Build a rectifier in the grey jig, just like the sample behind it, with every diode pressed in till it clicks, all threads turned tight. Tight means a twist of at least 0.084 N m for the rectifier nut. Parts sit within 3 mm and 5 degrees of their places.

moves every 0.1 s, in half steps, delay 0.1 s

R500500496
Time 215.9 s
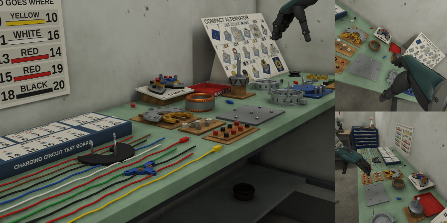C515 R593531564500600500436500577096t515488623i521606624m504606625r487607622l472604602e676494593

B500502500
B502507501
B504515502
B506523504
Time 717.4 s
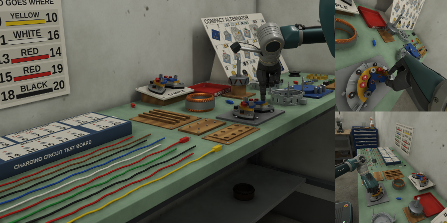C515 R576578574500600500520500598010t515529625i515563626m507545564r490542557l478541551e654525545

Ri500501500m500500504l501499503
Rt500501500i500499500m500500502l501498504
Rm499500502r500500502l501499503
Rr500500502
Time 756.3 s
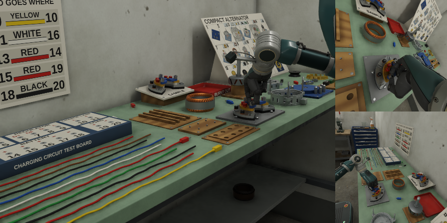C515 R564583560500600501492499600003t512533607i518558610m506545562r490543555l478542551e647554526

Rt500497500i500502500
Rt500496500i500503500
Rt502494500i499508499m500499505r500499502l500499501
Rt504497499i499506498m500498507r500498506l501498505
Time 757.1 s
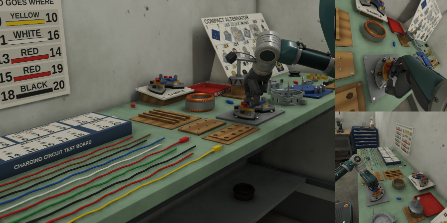C515 R564583560501600500492500600012t516527606i518566608m506543572r490541563l479540557e647554526

hold
hold
R500482498r500500501
R500464498t500497500i499503500e499486514
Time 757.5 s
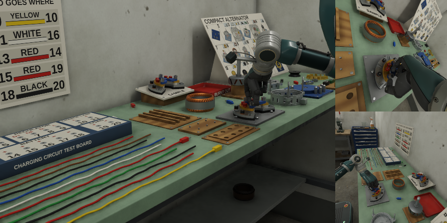C515 R564582560500600500492500600012t517528606i518566608m506544574r490540566l478539559e647554526

R500450498t500491502i499508500
R502440498t499486503i498513503
R508430498500498500500t497484510i498516511
R514426497500494500500t498485514i498514517
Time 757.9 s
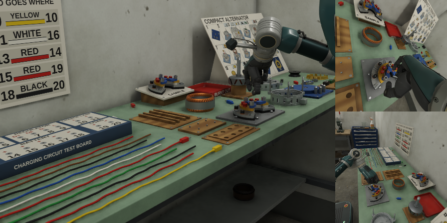C515 R565570560500600500491500600032t516515611i516580613m506544574r490540566l478539559e645551530

R526438495500476500500t500489514i500508513
R538454494500458500500t503493508i500505506
R550464493498448500500t501498503
R554468493498448500500
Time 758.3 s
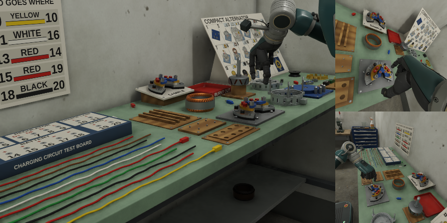C515 R571560560500600500471500596049t516503624i515590625m506544574r490540566l478539559e652545533

R554470491500448500500t499500500
R550470491500448500500t499499500
R542474492500456500500
R532480496500470502500
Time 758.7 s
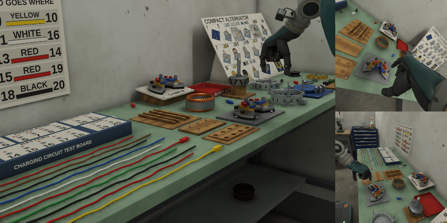C515 R583553558501600500434500575050t515503625i515591626m506544574r490540566l478539559e677529527

R518490497500484500500
hold
R500500500500500500500
hold
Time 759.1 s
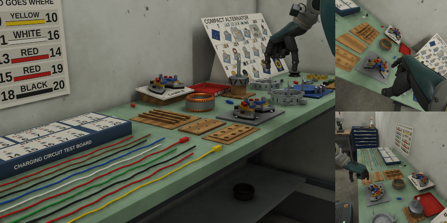C515 R585552558500600500429500570050t515503625i515591626m506544574r490540566l478539559e680529524

hold
R498498496
hold
hold
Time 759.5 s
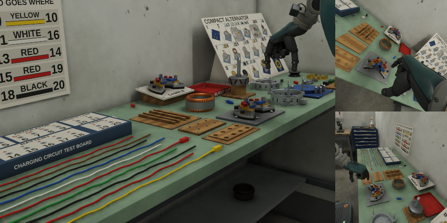C515 R585552558500600500429500571050t515503625i515591626m506544574r490540566l478539559e680530524

hold
hold
hold
hold
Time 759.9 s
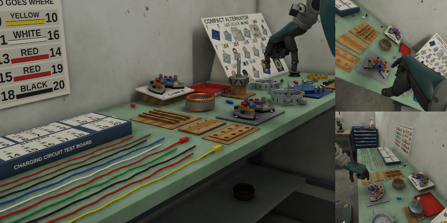C515 R585552558500600500429500571050t515503625i515591626m506544574r490540566l478539559e680529524

hold
hold
hold
hold
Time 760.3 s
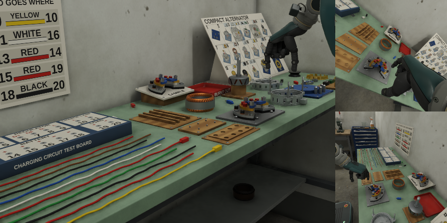C515 R585552558500600500429500571050t515503625i515591626m506544574r490540566l478539559e680529524

done
